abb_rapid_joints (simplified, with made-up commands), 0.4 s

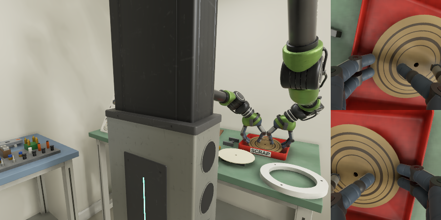R joints 6 25 46 49 -83 55, 613 -169 44, 19 18 -97, 22 -97 -13, 34, tips 0 -26 146, 12 24 146, -12 25 147. L joints -23 20 55 47 -46 94, 592 -58 44, 23 -9 -97, 17 -98 13, 33, tips 0 25 145, 12 -24 147, -12 -24 147. Torso joints 826. Base. Camera -463 -274 409, 79 59 -20, 60 -80 -1
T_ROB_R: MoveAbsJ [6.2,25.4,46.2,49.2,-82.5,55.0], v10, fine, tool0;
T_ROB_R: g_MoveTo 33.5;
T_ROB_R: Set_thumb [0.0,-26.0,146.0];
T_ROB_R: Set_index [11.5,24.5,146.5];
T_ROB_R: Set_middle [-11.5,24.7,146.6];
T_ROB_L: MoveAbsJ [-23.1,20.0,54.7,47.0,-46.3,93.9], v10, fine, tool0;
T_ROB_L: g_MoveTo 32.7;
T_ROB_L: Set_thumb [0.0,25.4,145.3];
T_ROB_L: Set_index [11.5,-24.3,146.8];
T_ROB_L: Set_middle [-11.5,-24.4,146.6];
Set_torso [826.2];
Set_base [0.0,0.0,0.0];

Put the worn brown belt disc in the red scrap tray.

T_ROB_R: MoveAbsJ [5.9,25.7,45.2,49.4,-82.0,54.6], v10, fine, tool0;
T_ROB_R: g_MoveTo 18.4;
T_ROB_R: Set_thumb [0.0,-26.9,146.1];
T_ROB_R: Set_index [11.5,20.1,145.3];
T_ROB_R: Set_middle [-11.5,15.0,143.8];
T_ROB_L: MoveAbsJ [-23.2,20.5,53.6,47.7,-45.7,93.1], v20, fine, tool0;
T_ROB_L: g_MoveTo 18.7;
T_ROB_L: Set_thumb [0.0,26.4,146.3];
T_ROB_L: Set_index [11.5,-19.3,145.8];
T_ROB_L: Set_middle [-11.5,-16.5,144.1];
Set_base [0.2,-0.1,0.0];
